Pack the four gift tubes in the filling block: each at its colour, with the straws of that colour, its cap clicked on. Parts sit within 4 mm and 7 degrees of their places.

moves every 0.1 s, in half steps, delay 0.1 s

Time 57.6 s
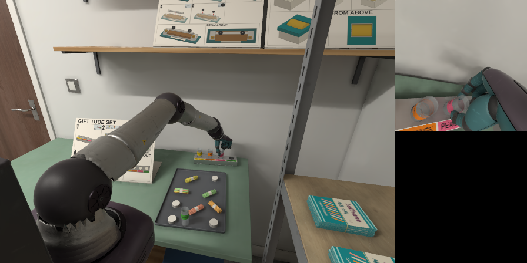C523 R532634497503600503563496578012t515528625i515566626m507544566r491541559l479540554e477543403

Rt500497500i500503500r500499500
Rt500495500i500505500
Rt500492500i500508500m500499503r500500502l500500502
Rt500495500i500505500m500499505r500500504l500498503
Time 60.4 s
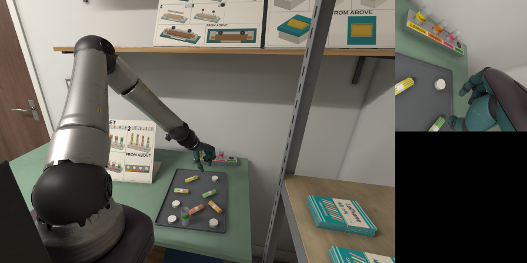C523 R506620433526595482562498579023t515520625i515574626m507543574r490540566l478539559e428504390

R434508339483502482500
R436508340483500482500
R440508347484500484500
R445508359487500487500
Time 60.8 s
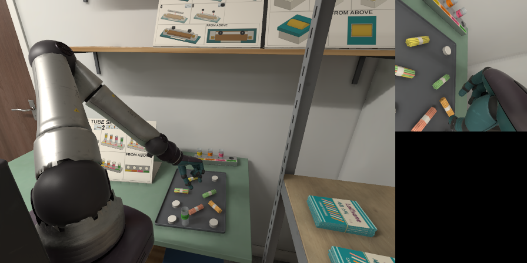C523 R495621406535590473562499578023t515520625i515574626m507543574r490540566l478539559e405509382

R457514385490500489500
R467518415
R482516449
R493510477498502499500
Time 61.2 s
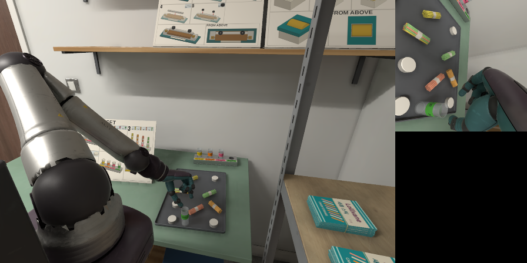C523 R489624390539587470562499579023t515520625i515574626m507543574r490540566l478539559e392515377

hold
hold
R501500498
hold
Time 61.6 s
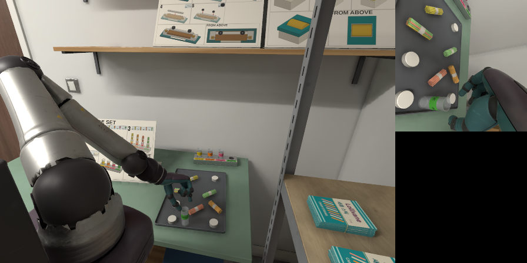C523 R488624389539587469563500578023t515520625i515574626m507543574r490540566l478539559e392516377

R501506498
R501520498499500502500
R501534498
R501542498
R501542498
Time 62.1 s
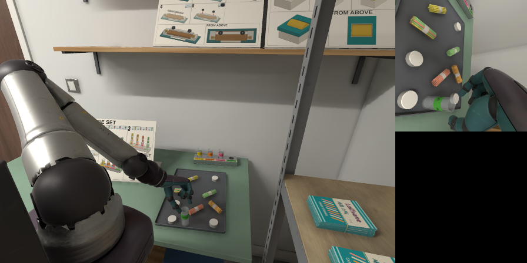C523 R488630389539587468563500578023t515520625i515574626m507543574r490540566l478539559e392520380

R501534498
R501524498
hold
hold
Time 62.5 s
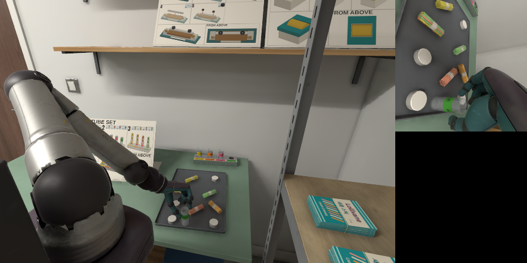C523 R488634389539587468563500578023t515520625i515574626m507543574r490540566l478539559e392525382

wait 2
Rt500506500i500493500
R501500498
Rt500506500i500493500
Rt500505500i500493500
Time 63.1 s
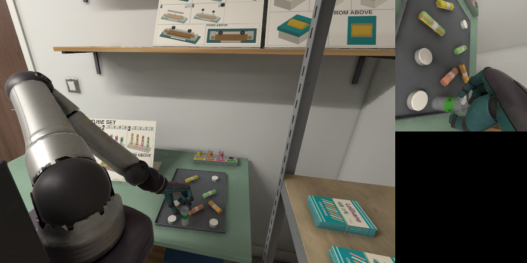C523 R488634389539587468563500578014t515526625i515568626m507543574r490540566l478539559e392525382

Rt500505500i500493500
Rt500502499i500496499
Rt501506498i501493497m500500498r500500499l501501499
Rt501507498m500500497r500500497l501501497
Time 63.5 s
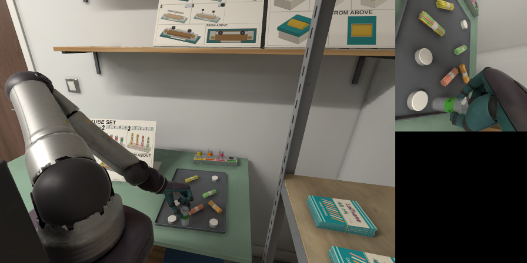C523 R488634389539587468563500578012t515527625i515564626m507543574r490540565l478539559e392525382

Rt501509498i501493498m500500497
Rt501508499i501493499m500500497r500500497l500500498
Rm500500497r500500497l500500498
hold
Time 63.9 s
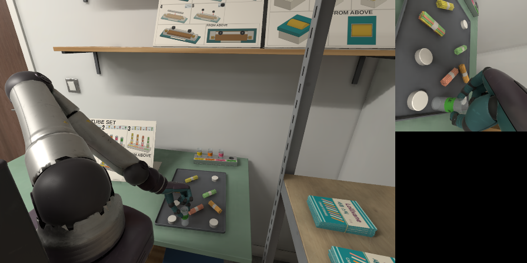C523 R488634389539587468563500578011t515527625i515564626m507543569r490540561l479540555e392525382

Rm500500497r500501498l500501498
hold
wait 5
R504466500
R508434507500498500500
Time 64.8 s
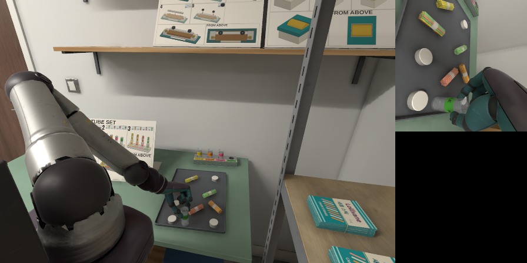C523 R488634389539587468563500578011t515527625i515564626m507543567r490541560l478541554e392524382

R525412541496494502500
R546414579491490506500
R567434617488486509500
R580454639488482509500
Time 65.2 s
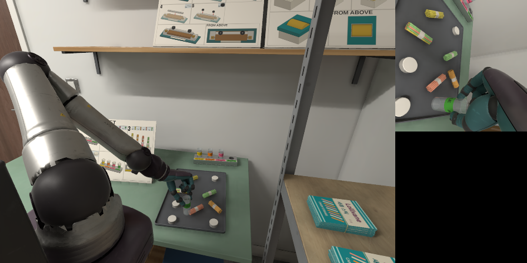C523 R494619400538586467559505581011t515527625i515564626m507543567r490541560l478541554e404507380

R584470647487478506500
R585478649487476506500
R583480648490472505500
R583480648492470505500
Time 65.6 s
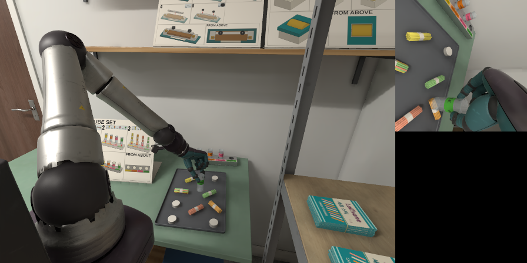C523 R506616422539585465549514586011t515527625i515564626m507543567r490541560l478541554e427501387

R583480648496466502500
R582480647499464502500
R580482646503460499500
R580484646507458500500
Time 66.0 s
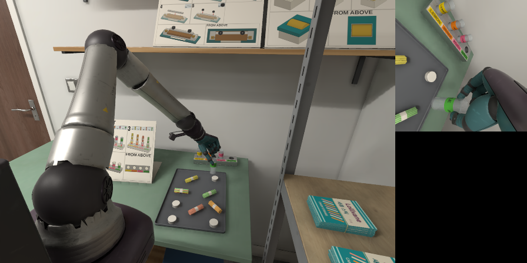C523 R520613448544585469531518593011t515527625i515564626m507543567r490541560l478541554e450502391

R580484646512456500500
R579486644516456500500
R579490644518456501500
R577502640520458502500
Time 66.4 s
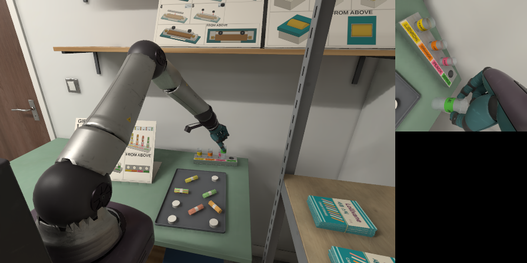C523 R536610477550586488503512599011t515527625i515564626m507543567r490541560l478541554e476511392

R569534618520462502500
R554568589518466501500
R533584550513476501500
R514580523511484502500
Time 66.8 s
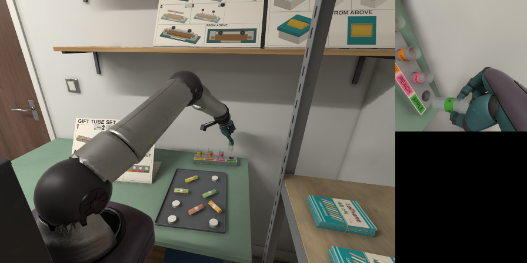C523 R545616494550586504485504599011t515527625i515564626m507543567r490541560l478541554e495533391

R500554507
hold
hold
hold
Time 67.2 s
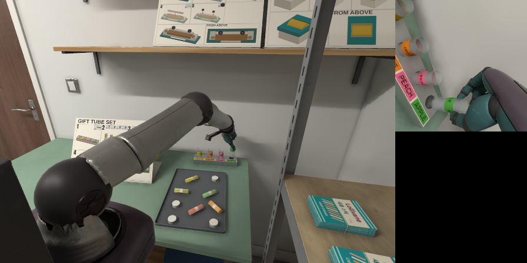C523 R547625496549587509480501598011t515527625i515564626m507543567r490541560l478541554e498540391

R497502498
hold
R497502498
R495508497
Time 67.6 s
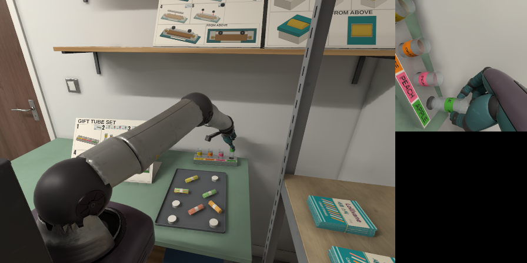C523 R547625496549587510480500598011t515527625i515564626m507543567r490541560l478541554e498540391

R495512497499498502500
R495516497
R499514497
R499512497
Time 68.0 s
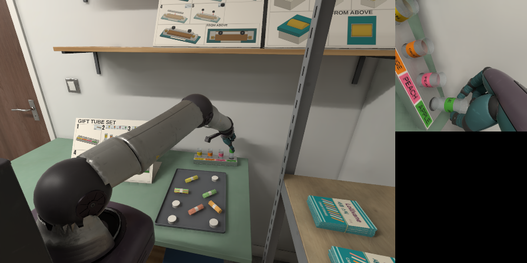C523 R546628496548587509480501598011t515527625i515564626m507543567r490541560l478541554e499542391

R499508497
R497508498
R497508498
hold
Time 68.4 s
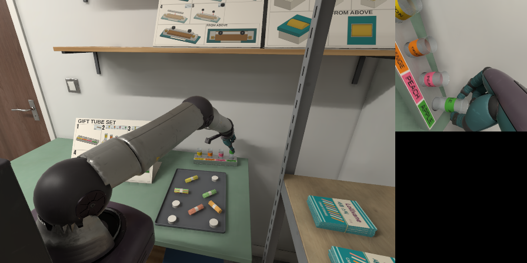C523 R546629496548587510480501598011t514527625i515564626m507543567r490541560l478541554e499543391

hold
R499500497
hold
hold
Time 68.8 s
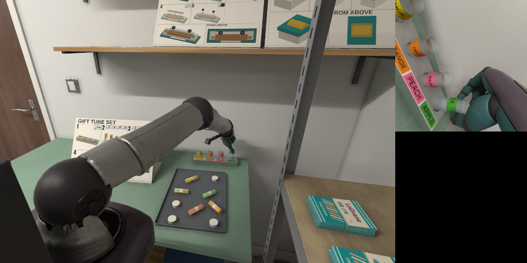C523 R546630496548587510479501598011t515527625i515564626m507543567r490541560l478541554e499543391

R499494497
R499488497
R499482497
R499478497
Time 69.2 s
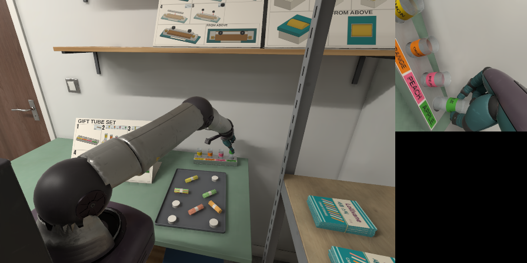C523 R546629496548587509479501598011t515527625i515564626m507543567r490541560l478541554e499542391

R499482497
hold
hold
hold
